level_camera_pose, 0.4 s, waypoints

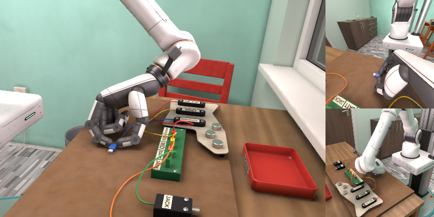R -93 329 519, -5 82 -57, -100 -2 6, 0, tips 25 51 155, 26 80 157, 9 63 96, -14 59 85, -31 57 77. Base. Camera 1106, 2 40 92, 100 -6 0
R477582380495582443400498506000t500500500i500500500m500500500r500500500l500500500 B500500500

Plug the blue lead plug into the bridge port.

R477580380t500504499i501497499m500500499r500500499l501500500
